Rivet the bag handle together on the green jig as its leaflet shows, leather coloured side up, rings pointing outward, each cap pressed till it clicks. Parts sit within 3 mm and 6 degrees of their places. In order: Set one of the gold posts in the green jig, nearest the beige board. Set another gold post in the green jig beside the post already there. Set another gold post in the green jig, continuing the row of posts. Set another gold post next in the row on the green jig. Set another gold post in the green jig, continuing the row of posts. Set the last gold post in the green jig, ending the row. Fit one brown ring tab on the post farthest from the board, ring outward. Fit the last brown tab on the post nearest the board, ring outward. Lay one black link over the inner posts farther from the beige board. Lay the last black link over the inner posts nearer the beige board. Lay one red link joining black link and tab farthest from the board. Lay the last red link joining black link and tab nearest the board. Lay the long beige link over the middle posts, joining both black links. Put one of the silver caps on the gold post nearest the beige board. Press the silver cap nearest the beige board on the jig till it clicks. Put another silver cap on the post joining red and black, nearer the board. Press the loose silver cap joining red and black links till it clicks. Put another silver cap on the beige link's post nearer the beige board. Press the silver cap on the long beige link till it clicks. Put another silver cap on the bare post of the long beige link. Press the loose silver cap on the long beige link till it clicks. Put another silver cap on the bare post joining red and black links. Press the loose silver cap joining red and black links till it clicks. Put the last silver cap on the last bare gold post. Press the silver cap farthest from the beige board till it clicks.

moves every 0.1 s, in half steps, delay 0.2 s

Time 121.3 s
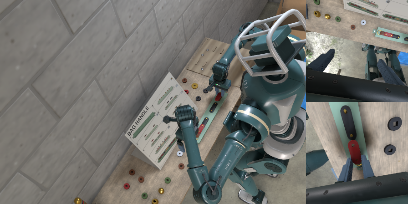C554 R528868504500600500416500555023e574812563 L482804404500600500554500584110e495781337

R488510483
R488514483
R493514487
R496512496
R500508500
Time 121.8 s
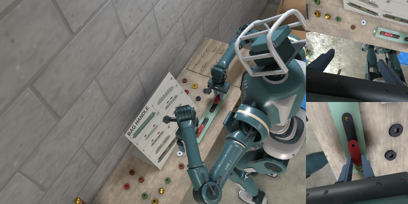C554 R525869500500600500416500554023e570813560 L482804404500600500554500584110e495781337

R500506500
R500504500
hold
hold
R500504500
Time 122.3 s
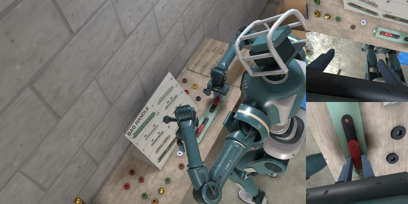C554 R525872500500600500416500554023e570814560 L482804404500600500554500584110e495781337

R500508500500498500511
R500508500
R500504500500500500500
R500500500
R500498500
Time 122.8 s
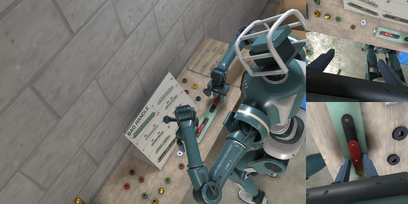C554 R525873500500600500415500553034e570815560 L482804404500600500554500584110e495781337

R500488500
R502476502
R509464513
R520460524500498500500
R538474548500494500500
R554492568500492500500
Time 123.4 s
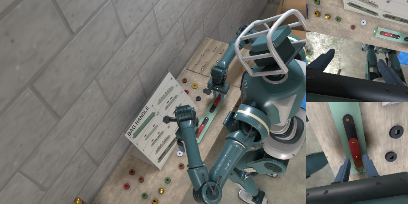C554 R526867502500600500415500553034e572811562 L482805404500600500554500584110e495781337

R565500579500492500500
R566500583500490500500e613460535
R568500585500490500500e620452526
R566500585500490500500
R566500585500490500500
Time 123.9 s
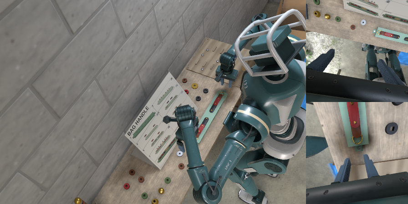C554 R542865521499600500411500546034e601802572 L482805404500600500554500584110e495781337

R568502587500490498500
R568500585500490498500
R566500585502490500500
R561502578502492500500
R553504570
